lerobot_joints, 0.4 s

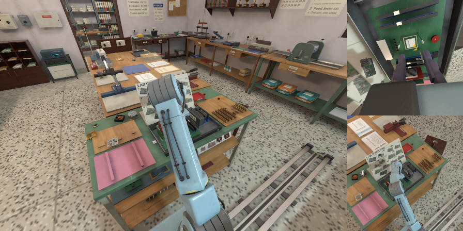R joints 4 43 -33 88 3 62 33, 576 -257 115, -1 -12 -99, -100 1 1, 34. Torso joints 445. Base. Camera 14 139 665, 67 -41 -62, -52 -85 0
{"j1.pos": 4.0, "j2.pos": 43.0, "j3.pos": -33.2, "j4.pos": 87.7, "j5.pos": 3.2, "j6.pos": 61.8, "j7.pos": 33.0, "grip.pos": 47, "t1.pos": 445.0, "forward.pos": 0.0, "left.pos": 0.0, "turn_left.pos": 0.0}

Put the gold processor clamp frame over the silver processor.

{"j1.pos": 3.6, "j2.pos": 41.5, "j3.pos": -32.5, "j4.pos": 87.1, "j5.pos": 1.8, "j6.pos": 63.4, "j7.pos": 30.9, "grip.pos": 0, "t1.pos": 445.1, "forward.pos": 0.0, "left.pos": 0.0, "turn_left.pos": 0.0}
